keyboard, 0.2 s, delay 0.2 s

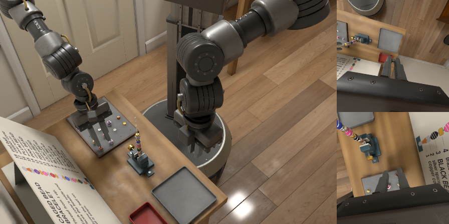R -210 972 673, 25 91 -33, -79 0 -61, 25. L 62 767 500, 0 100 0, 67 0 -74, 11. Base. Camera 1045, 0 78 63, 100 0 0

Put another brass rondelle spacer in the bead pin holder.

R> d29 r30 s3 L> x10
